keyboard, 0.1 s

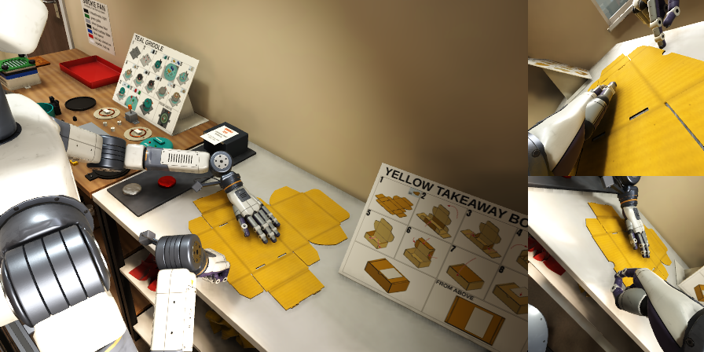R -95 762 594, -3 100 -7, 48 8 87, 0, tips 33 78 95, 29 109 122, 5 40 64, -10 38 59, -22 38 54. L 5 814 825, 19 96 -20, -63 28 73, 29, tips 56 -104 74, 26 -143 97, 4 -154 102, -18 -144 99, -40 -123 85. Base. Camera 1575, 4 59 81, 100 -6 0

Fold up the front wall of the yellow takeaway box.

L> x15
